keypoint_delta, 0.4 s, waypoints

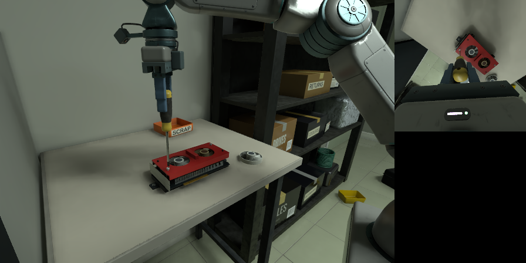R -74 107 461, 1 100 0, 14 0 99, 31. Base. Camera 332, 0 35 94, 100 0 0

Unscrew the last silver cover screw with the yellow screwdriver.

R505484507493501537510500463 B500500500
